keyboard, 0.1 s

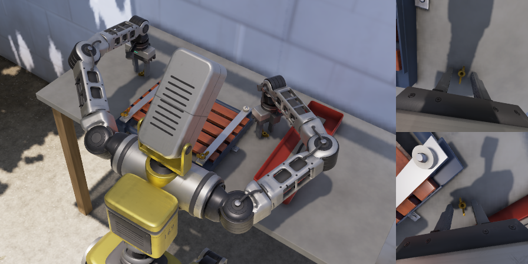R 286 1150 1097, 0 100 0, 86 0 51, 43. L -173 1149 1404, 0 100 0, -83 0 55, 43. Base. Camera 1992, 3 73 68, 100 -4 0

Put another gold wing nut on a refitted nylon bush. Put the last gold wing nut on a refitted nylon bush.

L> f1 w1
